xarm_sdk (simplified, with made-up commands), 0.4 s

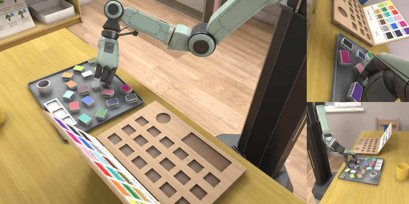R 591 -301 889, 25 -12 -96, 44 90 0, 29, tips 20 23 149, 20 90 150, 8 52 89, -13 48 80. Base. Camera 865 564 1607, -36 -64 -68, -87 49 0
arm.set_servo_cartesian([591.1, -301.2, 888.6, -179.8, 16.2, 154.1])
arm.set_gripper_position(214)
arm.move_thumb(19.7, 22.8, 148.5)
arm.move_index(19.6, 89.5, 149.8)
arm.move_middle(8.1, 52.3, 89.5)
arm.move_ring(-13.1, 48.1, 79.7)
base.move(0.0, 0.0, 0.0)

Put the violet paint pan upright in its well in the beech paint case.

arm.set_servo_cartesian([591.5, -302.7, 894.5, -179.7, 16.2, 154.1])
arm.set_gripper_position(163)
arm.move_thumb(19.7, 27.8, 148.5)
arm.move_index(20.1, 83.1, 149.8)
arm.move_middle(8.2, 52.3, 90.1)
arm.move_ring(-13.1, 48.2, 79.1)
